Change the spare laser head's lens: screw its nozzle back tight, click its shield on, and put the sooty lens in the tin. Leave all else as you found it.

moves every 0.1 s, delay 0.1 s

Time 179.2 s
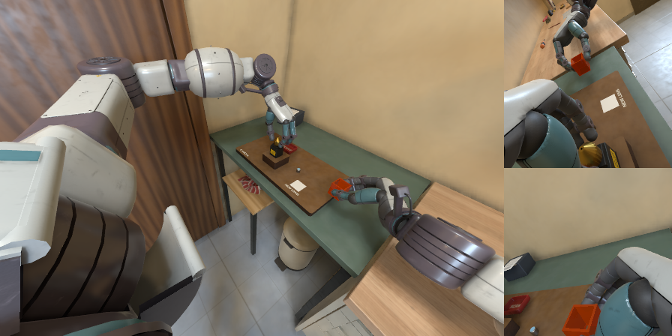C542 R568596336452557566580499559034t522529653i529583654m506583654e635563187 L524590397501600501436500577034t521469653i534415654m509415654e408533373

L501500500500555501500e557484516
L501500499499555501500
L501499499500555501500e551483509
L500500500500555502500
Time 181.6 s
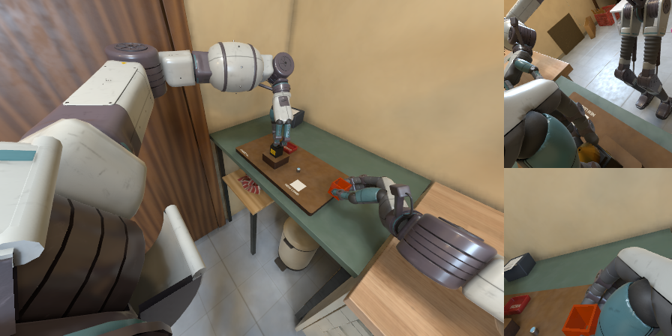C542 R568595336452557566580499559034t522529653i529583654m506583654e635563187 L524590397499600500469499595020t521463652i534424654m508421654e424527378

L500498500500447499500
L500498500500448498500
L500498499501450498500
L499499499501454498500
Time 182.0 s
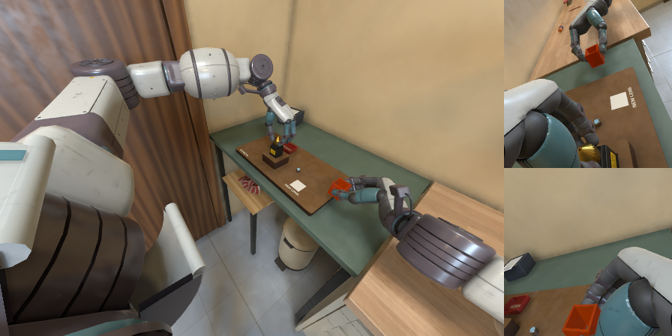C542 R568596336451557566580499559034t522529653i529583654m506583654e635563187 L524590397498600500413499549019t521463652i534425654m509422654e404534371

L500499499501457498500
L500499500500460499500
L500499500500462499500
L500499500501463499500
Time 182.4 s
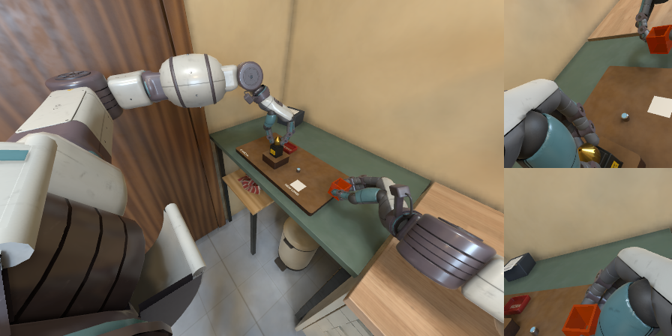C542 R568596336451557566580499559034t522529653i529583654m506583654e635563187 L524590397499600499400499491019t521463652i534425654m509422654e392540365

L500499499501463500500
L500499499501463500500
L500499500501462500500
L500500500501459501500
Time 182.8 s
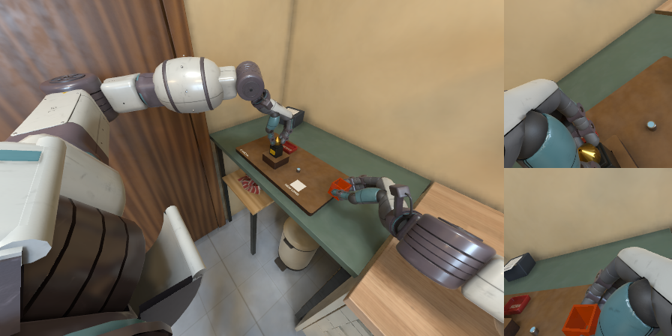C542 R568596336451557566580499559034t522529653i529583654m506583654e635563187 L524590397500600499423500436019t521463652i534425654m509422654e390541363

L500500500501457501500
Re500501500 L500500500501454501500e533481518
L500500500501452501500
L499500501501445502500
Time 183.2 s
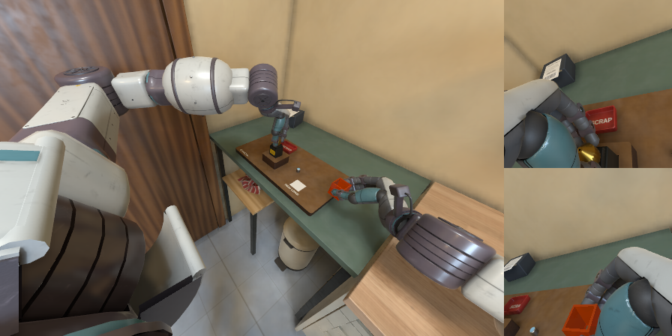C542 R568596336452557566580499559034t522529653i529583654m506583654e635563187 L524590396501600499463499407019t521463652i534425654m509422654e396538367

L500500500501443502500e560467523
L500501500500446503500
L499500500500446503500
L499500500500446503500e556483513
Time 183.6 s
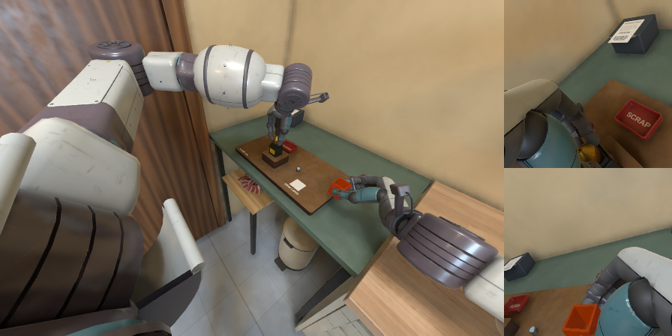C541 R568595336452557566580499559034t522529653i529583654m506583654e635563187 L524589397502600500540499409019t521463652i534425654m509422654e417525376

L500501500499447502500e551483509
L500501500499447502500e546475504
L499500500499450502500e538472500
L499500500500467502500
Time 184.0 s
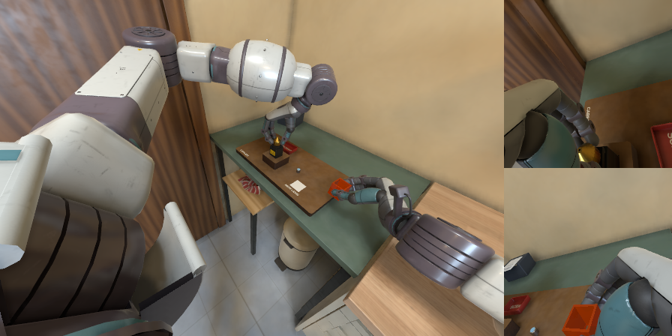C542 R568596336452557566580500559034t522529653i529583654m506583654e635563187 L524590397501600500592499461019t521463652i534425654m509422654e437519379

hold
hold
Lt503478493i498510497m499513495
Lt502485496i499506498m499508497
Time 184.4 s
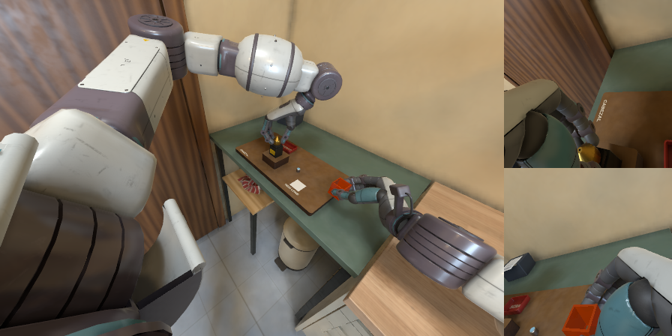C542 R568595336452557566580499559034t522529653i529583654m506583654e635563187 L524590397500600500598500480019t521463652i534425654m509422654e443515379

L500500500t501495499i500502499m500503499
Lt500501500i500500499m501500500
Li500499500m501499500
L499500501500499500500m500499500
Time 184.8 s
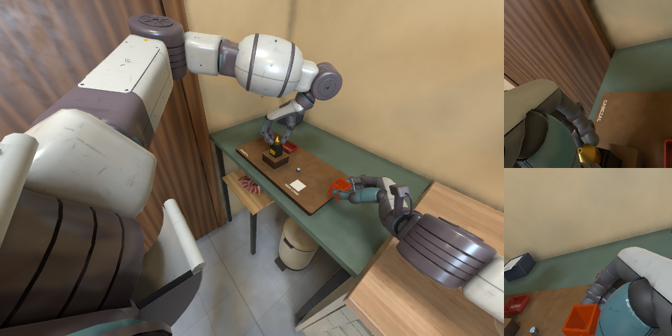C542 R568595336452557566580499559034t522529653i529583654m506583654e635563187 L524590397500600500598500480022t521465653i534424654m509421655e443514379

Lt500500499i500499501m500499500
L500501500500504500500t500502500i500497500m500497500
L500501500500522500500t500504500i499493500m500494500e490497498
L500500500500541500500t500505501
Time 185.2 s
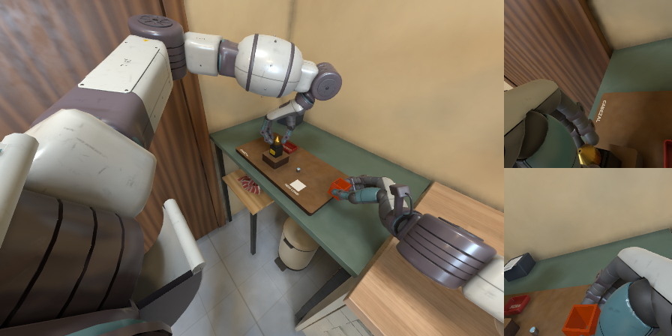C542 R568595336451557566580499559034t522529653i529583654m506583654e635563187 L524590397500600500597500476027t521467653i534421654m509419655e443515379

L499499499500552500500
L499499498500555500500
L499499499500555499500t500499500i500499500
L500500499500555499500t500498500e441536490
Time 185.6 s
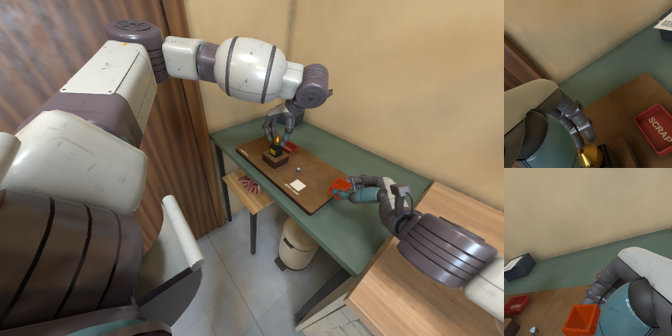C541 R568595336451557566580499559034t522529653i529583654m506583654e635563187 L524589397499600499557500418036t521472653i533416654m509414655e431517378

L500500500500554498500
L499500500500553498500
L500499499500552498500
L500498499500550498500
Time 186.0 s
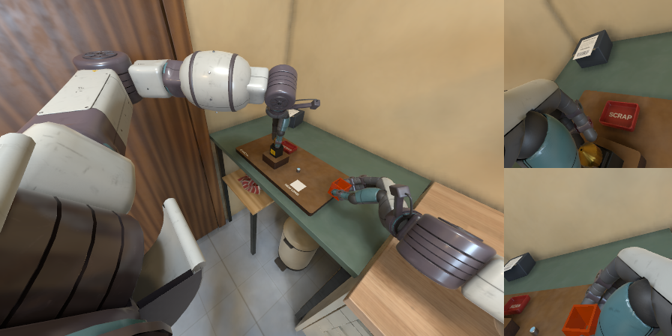C542 R568596336451557566580499559034t522529653i529583654m506583654e635563187 L524590397498600499485499401034t521470653i533415654m509414655e408530373

L499499500500547498500
L499499501500544498500
L500500501500542498500
L501499501499541498500m500501500
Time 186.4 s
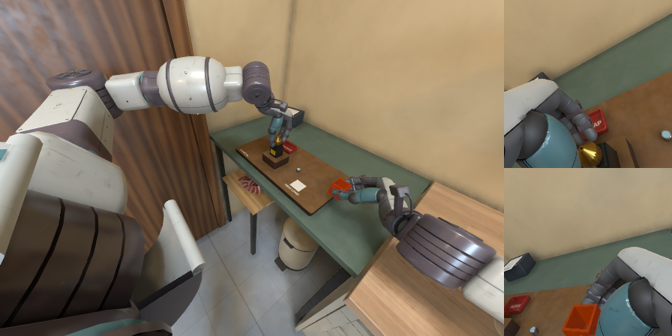C542 R568596336452557566580499559034t522529653i529583654m506583654e635563187 L524590396498600500428499431034t521470653i533415654m509414655e393539365

L500499500499539498500
L500499501499538498500
L500500501499538499500
L500499501499538499500
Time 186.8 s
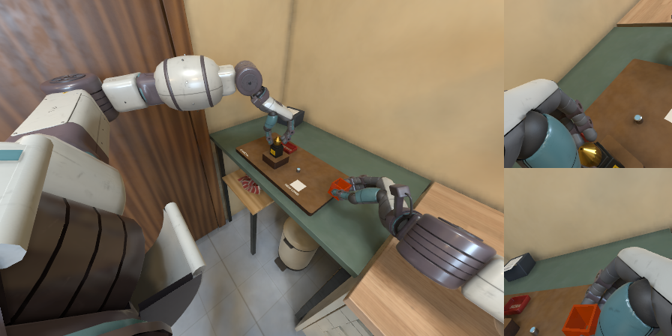C542 R568596336452557566580499559034t522529653i529583654m506583654e635563187 L524590397499600501402500479034t521470653i533415654m509415655e389541363

L501499500499539499500
L501500500499541500500
Re500500500 L501500500499544500500e532484517
Rt504529492m501490497 L501500501499546500500
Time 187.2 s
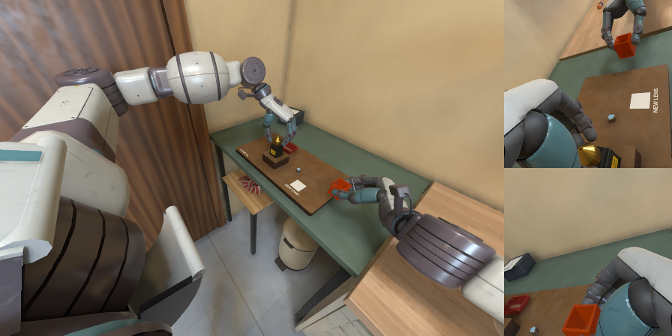C542 R568596336452557566580499559034t522529653i529583654m506583654e635563187 L524590396500600501406500535034t521470653i533415654m509415655e396538367

L501499501500549500500
L501501500500553501500e553481520
L501500500500555501500
L501499500499555501500e557483516
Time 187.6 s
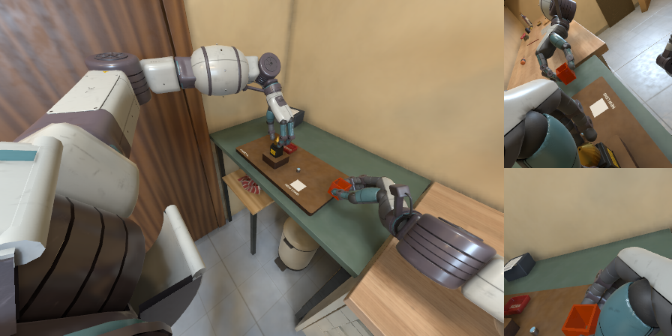C542 R568595336452557566580499559034t522529653i529583654m506583655e635563187 L524590397501600501452500587034t521470653i533415654m509415655e412531374

L501500499500554502500
L501499500500555502500e552482509
L501500500500555501500
L501499500500551501500e537488504
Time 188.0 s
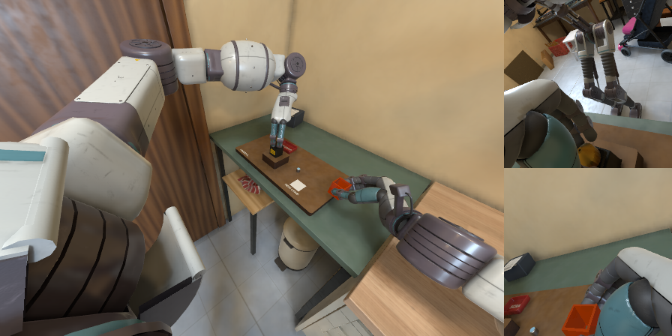C542 R568595336452557566580499559034t522529653i529583654m506583655e635563187 L524590397502600500535500594034t521470653i533415654m509415655e437524380

L500500499500533502500
L500499499501514502500
hold
hold
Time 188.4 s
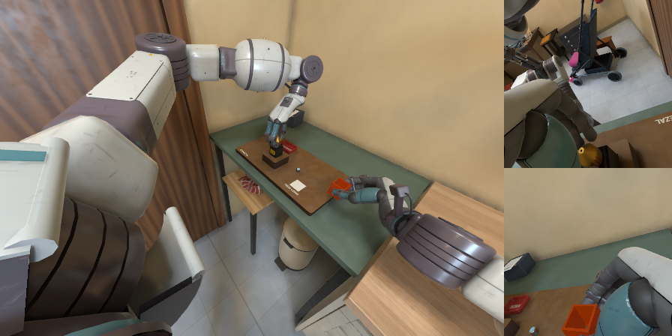C542 R568596336451557566580499559034t522529653i529583654m506583655e635563187 L524590396500600500561500579034t521470653i533415654m509415655e442522381

L500500501500499500500t500498500m500502500
L501500501t500495500i500504501m500506500
L501500501500499500500t500495500
L501500500500498500500t500495500i500504500m500506500
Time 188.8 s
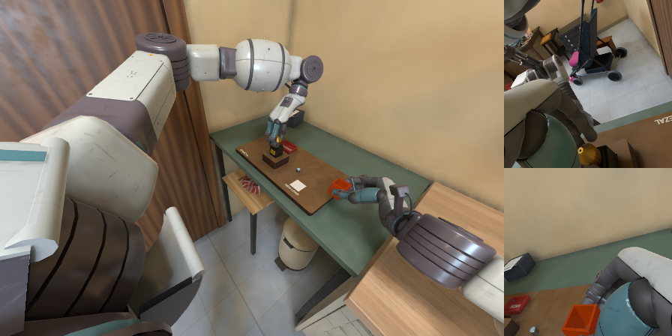C542 R568596336452557566580499559034t522529653i529583654m506583655e635563187 L524590397500600500561500580028t521467653i533417655m509419655e442523381

L500500500500497500500t500495500i500506500m500506500
L500500500500495500500t500501500i500507500m500501500
L500500500500492500500
L500500500500486500500t500493498i500503499m499505498
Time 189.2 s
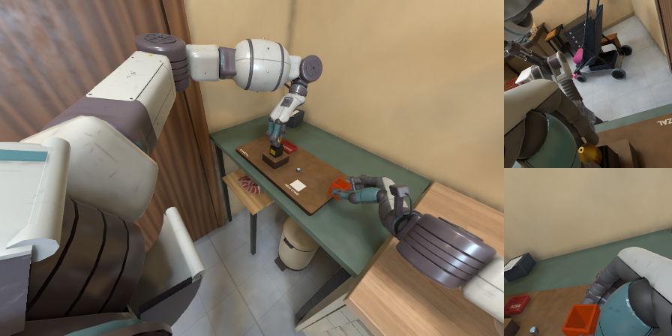C542 R568596336452557566580499559034t522529653i529583654m506583655e635563187 L524590397500600500556500583023t521466654i534423655m509421656e442523381

L500500501500477500500t502481495i499506497m499510496e486501498
L500500501500467500500t503475493i499509496m499512495
L500499500500458500500t503476493i498510496m499513495
R500499500 L499499500500451499500t503475492i498512496m499514494e458509493
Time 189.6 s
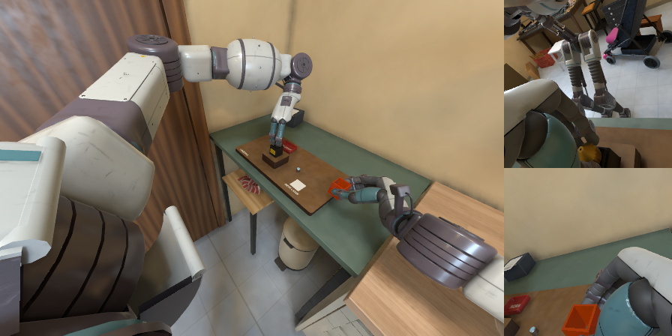C542 R568595336451557566580499559034t522529653i529583654m506583655e635563187 L524590397499600500522500598019t521463653i534423654m509422655e437523380

L499499500500448499500t503472491i498513496m499515494
L499499500500447499500t503471490i498514496m499515494
L500499499500446499500e445514483
L500499500500446499500i497514495
